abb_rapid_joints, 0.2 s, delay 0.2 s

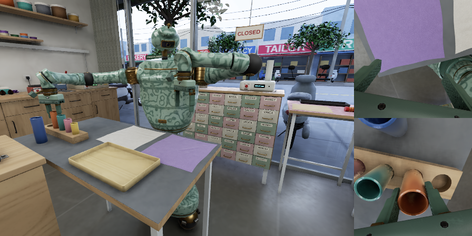R joints 84 73 -69 86 124 -118 38, 482 -503 105, -1 -2 -100, 24 -97 1, 43. L joints 116 57 -90 131 143 -114 72, 374 214 183, 0 -1 -100, -64 -77 1, 110. Torso joints 281. Base. Camera 1085 437 346, -90 -33 -28, -34 94 -1
T_ROB_R: MoveAbsJ [84.2,73.1,-69.3,86.5,124.2,-118.3,38.3], vmax, fine, tool0;
T_ROB_R: g_MoveTo 42.8;
T_ROB_L: MoveAbsJ [115.8,56.5,-90.4,130.6,143.2,-114.5,72.4], vmax, fine, tool0;
T_ROB_L: g_MoveTo 110.0;
Set_torso [281.1];
Set_base [0.0,0.0,0.0];

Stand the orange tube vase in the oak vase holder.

T_ROB_R: MoveAbsJ [84.3,72.9,-69.4,86.2,124.3,-118.4,38.3], vmax, fine, tool0;
T_ROB_R: g_MoveTo 53.8;
Set_base [0.1,-0.1,0.0];
